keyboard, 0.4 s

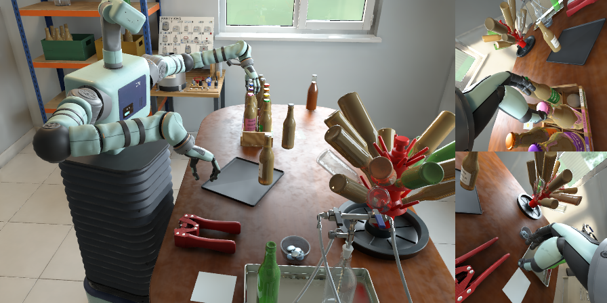R -70 621 951, 0 100 -1, 100 0 2, 30, tips 12 18 104, 20 61 105, 5 61 106. L 116 642 1753, 0 100 0, -59 0 81, 46, tips 13 -10 105, 20 -68 106, 5 -69 105. Base. Camera 899, 0 49 87, 100 0 0

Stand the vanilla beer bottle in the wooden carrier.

L> d9 r28 s80 e6
